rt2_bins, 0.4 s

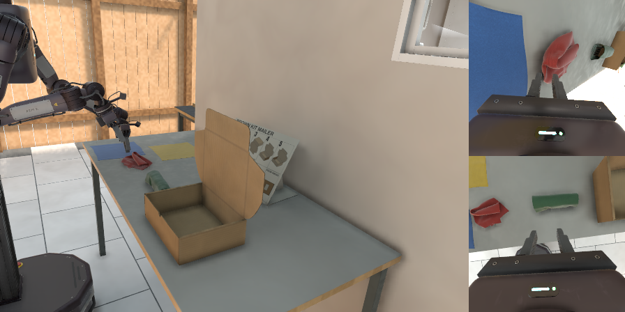R 407 -233 1041, 43 0 -90, 0 -100 0, 40. L 503 145 852, 3 -65 -76, 3 -76 65, 21. Base. Camera 176 -1575 1461, 46 82 -34, 88 -47 6

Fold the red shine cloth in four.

0 128 128 128 128 128 128 162 122 122 151 171 118 134 206 128 128 128
